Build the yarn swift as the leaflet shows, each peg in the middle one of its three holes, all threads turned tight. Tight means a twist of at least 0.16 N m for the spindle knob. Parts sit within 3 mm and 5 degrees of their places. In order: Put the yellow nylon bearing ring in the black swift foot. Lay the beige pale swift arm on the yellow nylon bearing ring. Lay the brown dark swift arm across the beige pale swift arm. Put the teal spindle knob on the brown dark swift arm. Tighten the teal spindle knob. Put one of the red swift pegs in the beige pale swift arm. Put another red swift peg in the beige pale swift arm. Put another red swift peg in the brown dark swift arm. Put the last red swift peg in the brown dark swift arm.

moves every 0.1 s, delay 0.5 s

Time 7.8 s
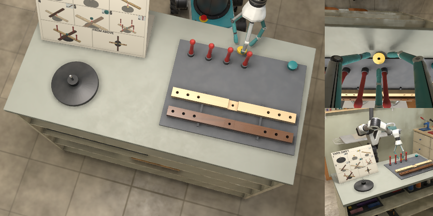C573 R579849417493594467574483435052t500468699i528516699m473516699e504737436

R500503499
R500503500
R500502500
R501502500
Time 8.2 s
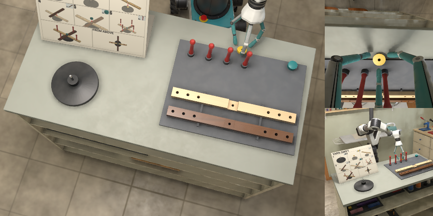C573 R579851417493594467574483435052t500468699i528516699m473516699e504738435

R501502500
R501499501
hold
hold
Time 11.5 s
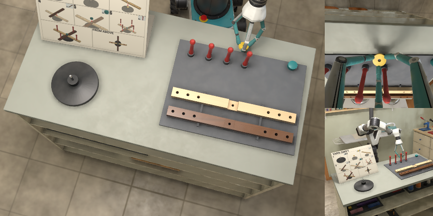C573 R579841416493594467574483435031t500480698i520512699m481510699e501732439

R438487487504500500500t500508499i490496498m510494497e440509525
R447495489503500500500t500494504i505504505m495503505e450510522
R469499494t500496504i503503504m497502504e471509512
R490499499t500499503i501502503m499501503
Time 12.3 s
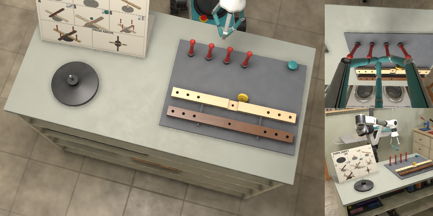C573 R551816410495596474574486435004t500490698i507503697m494503698e469726455

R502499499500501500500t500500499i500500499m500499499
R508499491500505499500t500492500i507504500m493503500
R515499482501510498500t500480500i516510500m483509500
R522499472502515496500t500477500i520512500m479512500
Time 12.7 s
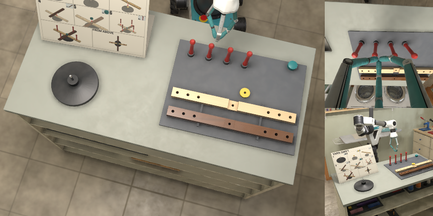C573 R550816410494596474575487435001t500493700i506503699m495503700e469726455

R526499465502518495500t500484499m484509499
R527499462502519495500e532504481
R528499461502520496500e536504481
R528500461503520496500e537507481
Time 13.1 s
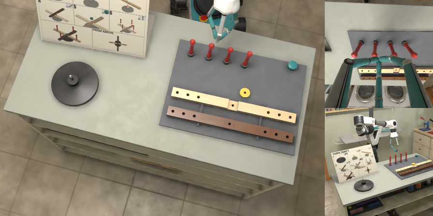C573 R552816408494596474572486432010t500488700i510506700m491505700e472727453

R529502462503520495500e538510481
R528506462503519495500
R526511463503519496500
R524519466503519496500
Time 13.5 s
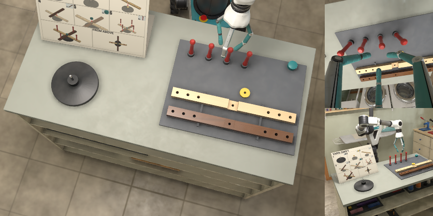C573 R560817395494598479554486417051t500468699i527516699m472516699e484728446

R521527471504520496500
R515535479504520496500
R509541487505520496500e519528487
R505545494505519496500e512527489
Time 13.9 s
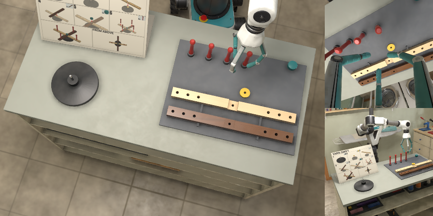C573 R571818381495599485531488406052t500468699i528516699m472516699e499732439

R502543498504518497500
R501538500504514497500
R500527500502510498500
R500515501501505499500
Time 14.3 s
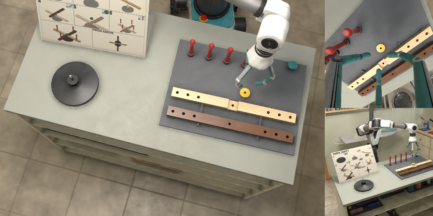C573 R578829372496600493506493400052t500468699i528516699m472516699e509742433

hold
hold
hold
hold
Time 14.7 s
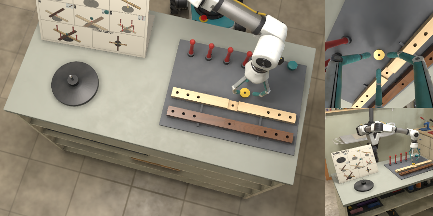C573 R578844371499600500485500401052t500468699i528516699m472516699e511750430

R501501501
R502503500
R503505500
R503506501
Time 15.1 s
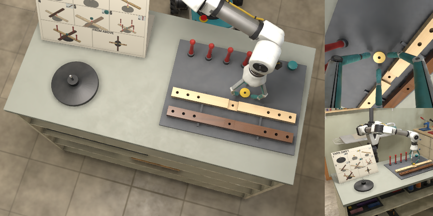C573 R578847371500600500482500402052t500468699i528516699m472516699e511751430

R502505501
R501503502
R501502501
R501502501
R501502501
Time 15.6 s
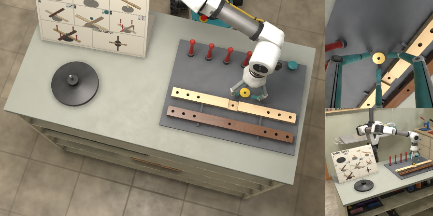C573 R579849370500600500482500402052t500468699i528516699m472516699e512752430

R501502501
R501502501
R501503501
R501503501
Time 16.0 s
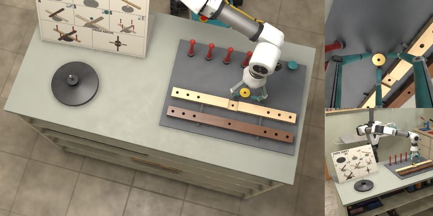C573 R579850371500600500483500402052t500468699i528516699m472516699e512753430

R501503502
R501499501
Ri501500500
R501499501m501500500
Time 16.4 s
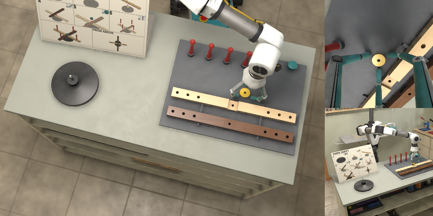C573 R579852370500600500483500402052t500468699i528516699m472516699e512754430

hold
hold
hold
Rt500503500i498499500m503499500
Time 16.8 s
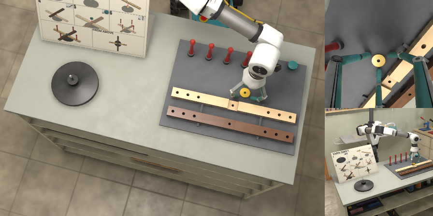C573 R579852370500600500483500402052t500468699i527516699m471516699e512754429

R501500502t500505500i496498500m504498500
Rm504498500
Rt500504500i496498500m504498500
Rt500504500i497498500m504497500
Rt500504500i497498500
Rt500504500i497498500m504498500
Rt500504500i497498500m504498500
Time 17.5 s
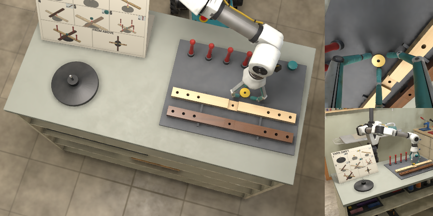C573 R579852371500600500483500402044t500472699i525514699m475515699e512754429

Rt500504500i497498500
Rt500502499m503498499
Rt500508497i489494496m511493496
Rt500514495i481489493m519489493
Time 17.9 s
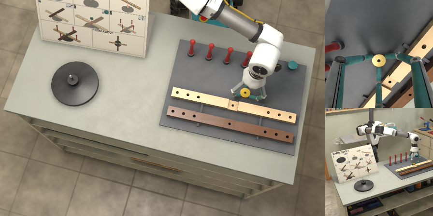C573 R579852371500600500483500402036t500477699i521512699m479512699e512754429

Rt500516495i479488492m520488493
Rt500515496i480488493m520489493
Rt500514496
R500498501m519490493
R500492501
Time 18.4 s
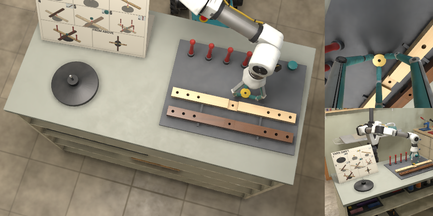C573 R579852371500600500483500402032t500479699i520512699m481511699e512754429

R498483501500499500500
R490475501500497500500
R479472502500494500500
R462474504500491500500e467486507
R448478505500489500500e455486510
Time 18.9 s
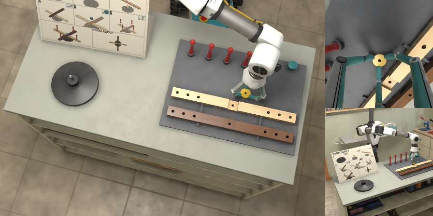C573 R579852371500600500483500402030t500480698i520512699m481511698e512754430

R439483506500489500500e449491512
R436486506501488500500e448496515
R435489505501488501500m520491493e451498517
R435489505500488501500e452499519
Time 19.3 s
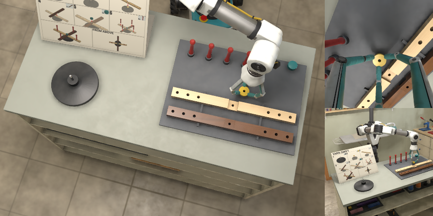C573 R574844371500600500487500401030t500480698i520512699m481511698e505749431

R436491506500488501500e455500520
R436489505500488500500
R436489506501488500500
R435490506501488501500
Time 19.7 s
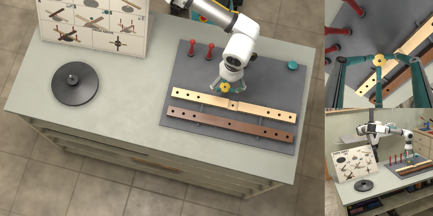C573 R552838372500600500502500400030t500480698i520512699m481511698e485746437

R435490505500488501500e464504524
R436490506500488501500e466503526
R436489506500488501500e469503526
R436490506500489501500e471506525
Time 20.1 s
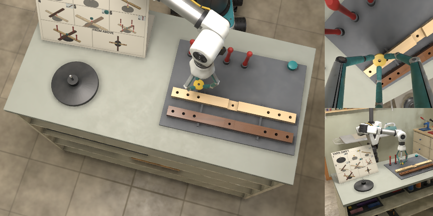C573 R528835374501600500517499402030t500480698i520511699m482511698e468746445

R435490505500489501500i479488492
R435489505501488501500
R436489505501488500500
R436490506500488500500e482507518
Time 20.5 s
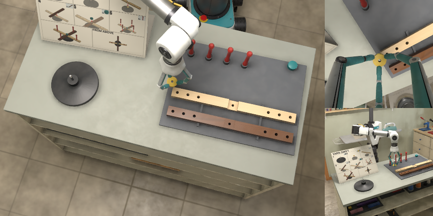C573 R504831375500600500532500405030t500480698i520511699m482511698e455747455

R436490506500488501500e484506519
R436489506500488501500e488504515
R436489506500488501500e490506511
R435490505500488501500e492507509
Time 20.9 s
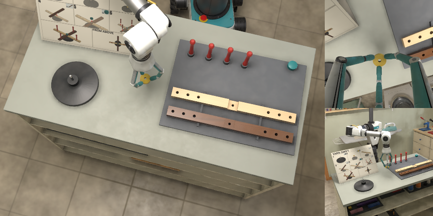C573 R480828376500600500546500411030t500480698i520511699m482511698e445750463

R435490506500488501500e495505506
R436493506500488501500e498504502
R439499505500489501500
R444507505500489501500
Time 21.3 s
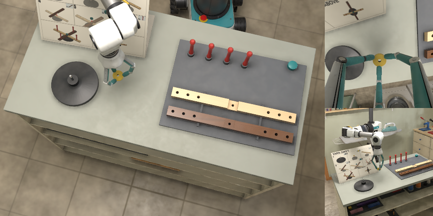C573 R456825378501600500559500419030t500480698i520511699m482511698e440752470

R461516504500492501500
R479521503
R494515502
hold
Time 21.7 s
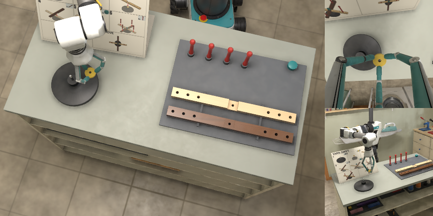C573 R432822379501600500570500429030t500480698i520511699m482511698e438753472

R502500502499500501500
Rt501513496i478489492
hold
R501498501
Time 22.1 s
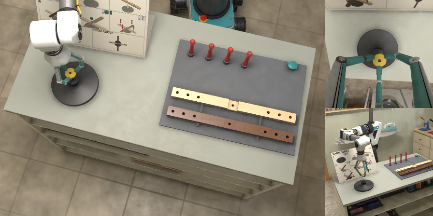C573 R419829380501600501576500435030t500480698i520511699m482511698e437757471

R500499501
R499501501
R500503502499500499500
R501504502
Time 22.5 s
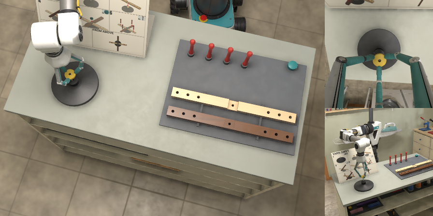C573 R418830380500600500576500435030t500480698i520512699m482511698e437757472

R501504502
R501504501
R502505501
R502505501
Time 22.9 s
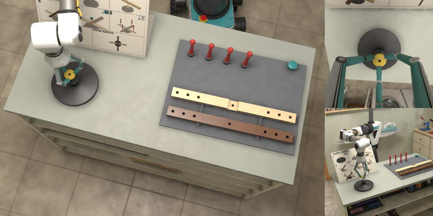C573 R418830380500600500576500435030t500480698i520512699m482511699e437757472

R502504502
R501504502
R501503502
R501503501
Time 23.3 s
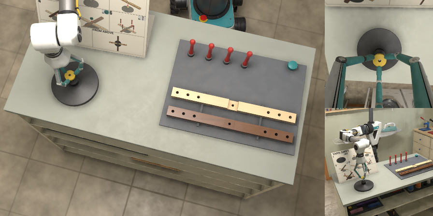C573 R418832380501600499576499435030t500480698i520512699m482511698e436758472

R502502501
R502502501
R501503502
R501504502
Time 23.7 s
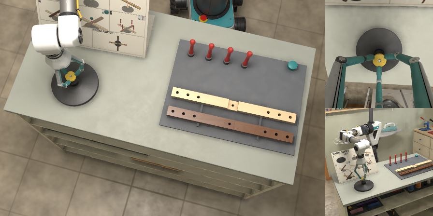C573 R418835380501600499576499435030t500480698i520512699m482511699e436759472

R501504501t501512497i478488492m520491493e503500495
R501504501
R502503501
R501504502
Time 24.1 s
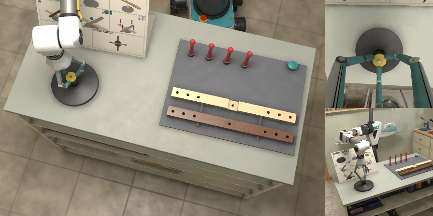C573 R418836380501600499576499435030t500480698i520512699m482511698e436760472

R501504502
R501503502
R502503502
R502502501
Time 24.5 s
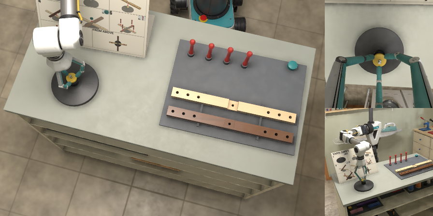C573 R418838380501600499576499435031t500480698i520511699m482511698e436760472

R501502501
R501501501
R501502502
R501502502
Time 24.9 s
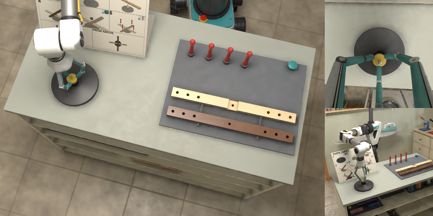C573 R418840380501600499576499435031t500480698i520511699m482511698e436760472

R501502502
R501503502
hold
R501499501
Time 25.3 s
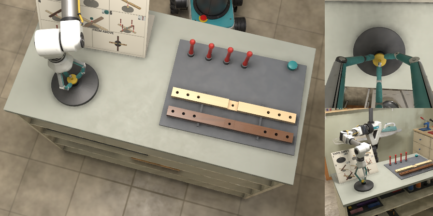C573 R418841380501600499576499435031t500480698i520511699m482511698e436761472

hold
hold
R501499502t501512497m519492494
hold
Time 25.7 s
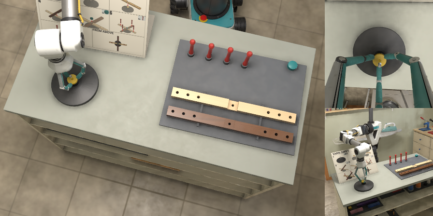C573 R418842380501600499576499435030t500480698i520511699m482511698e436761472

hold
Rt500500499i492496497m505498498
Rt500494500i510506502m491505502
Rm490506502
Rt500493500i510506502m490506502
Rt500494500i510506501m490506501
Rt500496501i510506501m489506501
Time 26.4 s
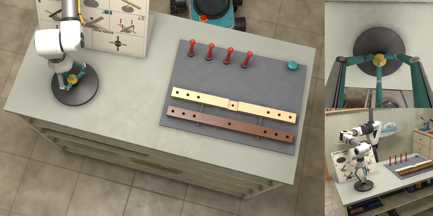C573 R418842380501600499576499435031t500479698i520511699m482511699e436761472

Ri510506501m489505501
Ri510506501m489505501
Ri510506500m489506500
Ri511506500m490506500
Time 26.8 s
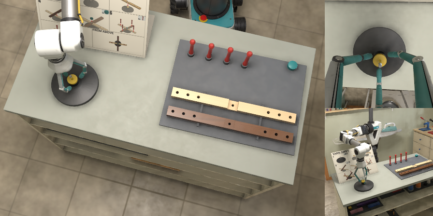C573 R418842380501600499576499435056t500471698i532519701m469518701e436761472

Ri511506499m490506499
Ri511506499m490506499
Ri511506499m490506499
Ri511506498m490506498
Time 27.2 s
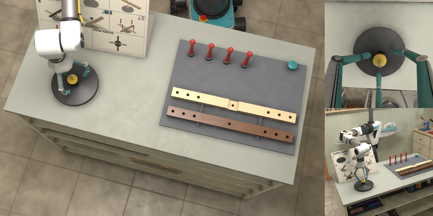C573 R418842380501600499576499435078t500469699i546527702m455526702e436761472

Ri509505498m491506498
R502498502i507504499m493504499
R502498503
Ri503502500m497502500
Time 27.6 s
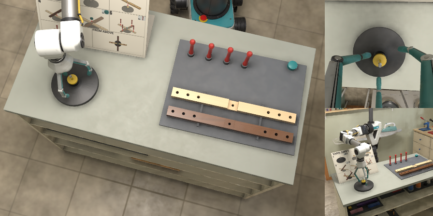C573 R418842380501600499576499435099t500469699i560535701m442534701e436761472

Ri503502500m497502500
Ri503502500m497502500
Rm497502500
Rm497501500
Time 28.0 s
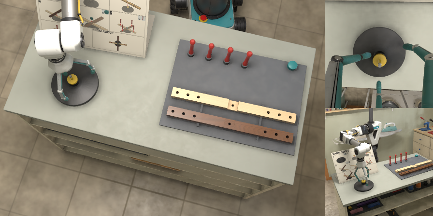C573 R418842380501600499576499435115t500469699i570540699m432539699e436761472

R502492501m498501500
R502481501
R510468500500503500500
R523459499500508500500
R539461497500512500500
R553472495500514501500e507485492
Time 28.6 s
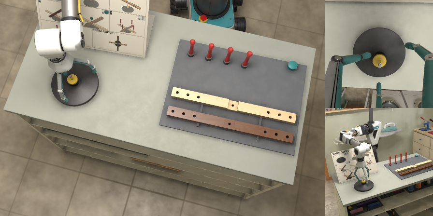C573 R418841380501600499576499435122t500469699i574543699m426542699e436761472

R562486493501514500500
R567495492501514500500
R568500493500514500500
R568502493500514500500e513495484
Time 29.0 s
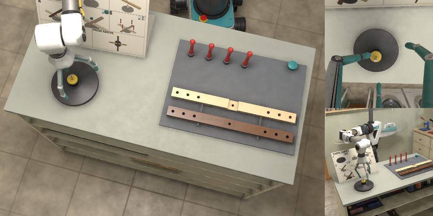C573 R425829379501600499571499430122t500469699i574543699m426543699e436757473

R567502493500514499500e515494483
R567502492500514499500e519493478
R567503493500514499500e520494478
R567502493500514499500e522493478
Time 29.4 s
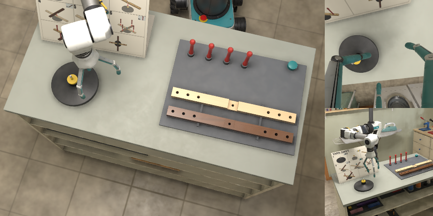C573 R448826377499600500557500418122t500469699i574543699m426543699e439753469

R567502493500514499500
R568502493500514499500
R568503492500514500500
R567503493500514500500e533494475
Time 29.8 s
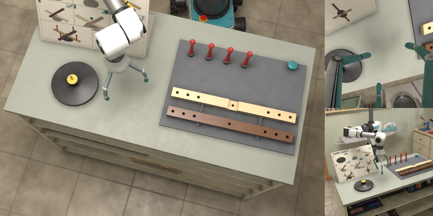C573 R472828374499600500542500409122t500469699i574543699m426543699e446750463

R567502493499514500500
R567501493499514499500
R567502493500513499500e541497475
R567502492500514499500
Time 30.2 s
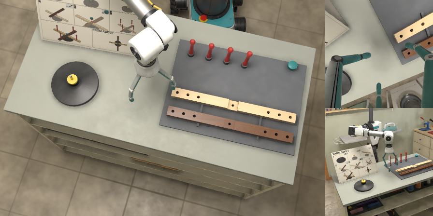C573 R496829371500600500525500403122t500469699i574543699m426543699e456748453

R567503492500514500500
R567504493499514500500
R565507493499513500500e548506480
R563511493499513500500e550507483
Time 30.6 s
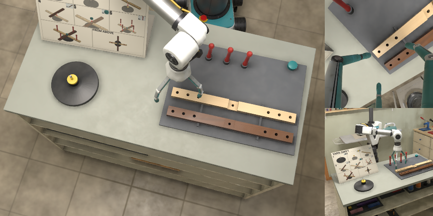C573 R520830368500600500508500400122t500469699i574543699m426543699e470746444

R553516495500512500500e545510485
R537520497500509499500e531513489
R520518499500505499500
R507509500499502499500
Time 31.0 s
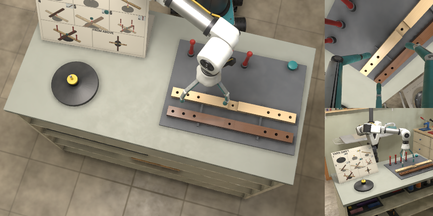C573 R544832365500600500490500401122t500469699i574543699m426543699e487746436

R502503501
hold
hold
hold
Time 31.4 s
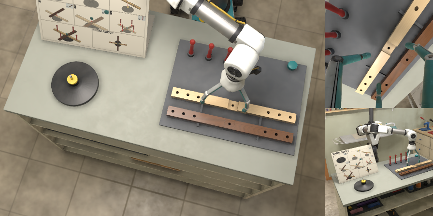C573 R559839363500600501478501402122t500469699i574543699m426543699e500749432

hold
R501507501
R501516501
R501523501
R501521501
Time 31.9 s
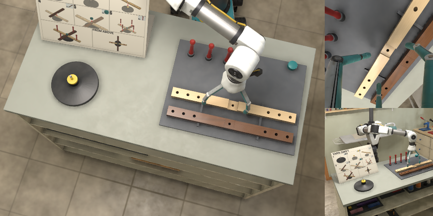C573 R560840363500600500478500403122t500469699i574543699m426543699e500750432

R501514501
hold
hold
hold
hold
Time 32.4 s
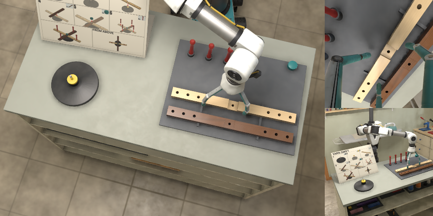C573 R560846363500600500478500403122t500469699i574543699m426543699e500754431

hold
hold
R500499501
hold
hold
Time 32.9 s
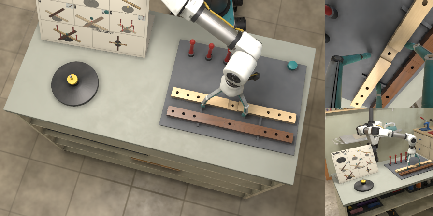C573 R560849363500600500478500403122t500469699i574543699m426543699e500754431

R501499501
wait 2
Rt500510502i491495501m509495501
Rt500511501
Rt500513500i491495500m508495500
Rt500515498i493496499m507496499
Rt500515498i493495499
Rt500513498i493494499
Rt500514496i493493499
Rt500518494i494492500m502496500
